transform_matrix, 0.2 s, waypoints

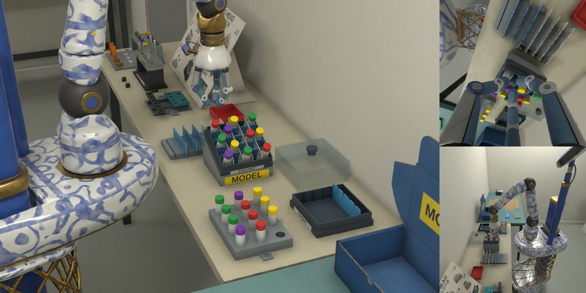R 396 -18 184, -1 -1 -100, 95 -30 -1, 16, tips 0 -16 147, 14 8 146, -13 8 146. Base. Camera -450 -1193 818, 52 71 -47, 80 -60 -2
matrix: 0.301 0.954 -0.009 0.396 0.953 -0.301 -0.013 -0.018 -0.015 -0.005 -1.000 0.184; gripper: 0.016; thumb: 0.000 -0.016 0.147; index: 0.014 0.008 0.146; middle: -0.013 0.008 0.146
base: 0.000 0.000 0.000

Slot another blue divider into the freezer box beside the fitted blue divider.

matrix: 0.292 0.956 -0.012 0.384 0.956 -0.292 -0.004 0.033 -0.007 -0.010 -1.000 0.170; gripper: 0.015; thumb: 0.000 -0.016 0.146; index: 0.014 0.008 0.147
